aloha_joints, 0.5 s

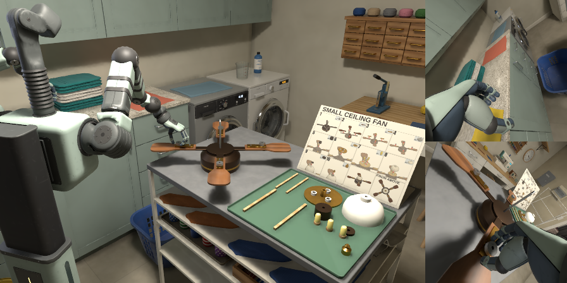R joints 140 -7 13 107 46 -26 72, 489 -256 119, 1 0 -100, 17 -99 0, 34, tips 13 16 105, 18 62 106, 3 63 105, -10 57 103. L joints 170 62 44 123 79 -9 -28, 426 332 282, 0 0 -100, -99 -17 0, 48, tips 13 -9 104, 17 -70 106, 4 -70 105, -10 -71 103. Torso joints 726. Base. Camera -704 -767 712, 87 26 -42, 28 -96 -1
[2.968, 1.079, 0.761, 2.145, 1.374, -0.153, -0.494, 0.60, 0.013, -0.009, 0.104, 0.017, -0.070, 0.106, 0.004, -0.070, 0.105, -0.010, -0.071, 0.103, 2.438, -0.130, 0.228, 1.865, 0.795, -0.462, 1.253, 0.42, 0.013, 0.016, 0.105, 0.018, 0.062, 0.106, 0.003, 0.063, 0.105, -0.010, 0.057, 0.103, 0.726, 0.000, 0.000, 0.000]

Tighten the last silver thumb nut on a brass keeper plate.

[2.971, 1.079, 0.762, 2.149, 1.375, -0.154, -0.491, 0.60, 0.013, -0.009, 0.104, 0.018, -0.070, 0.105, 0.003, -0.070, 0.106, -0.010, -0.071, 0.103, 2.508, -0.093, 0.207, 2.008, 0.685, -0.221, 1.054, 0.52, 0.013, 0.011, 0.105, 0.017, 0.067, 0.106, 0.003, 0.067, 0.105, -0.010, 0.068, 0.103, 0.726, 0.000, 0.000, 0.000]
